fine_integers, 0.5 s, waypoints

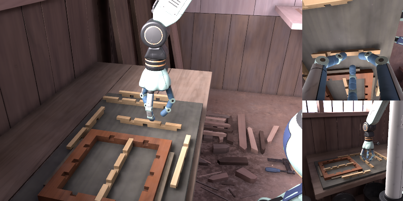R 432 157 72, 0 1 -100, -95 30 1, 35, tips 0 -26 147, 22 13 146, -22 13 147. Base. Camera 31 815 505, 48 -75 -45, -84 -53 0
43214,15718,7202,-18606,25284,132,3481,0,-2563,14665,2199,1259,14647,-2188,1260,14689,0,0,0

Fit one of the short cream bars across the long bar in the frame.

43348,14792,6760,-19560,24641,78,3459,0,-2503,14660,2205,1271,14642,-2222,1228,14683,-26,13,0
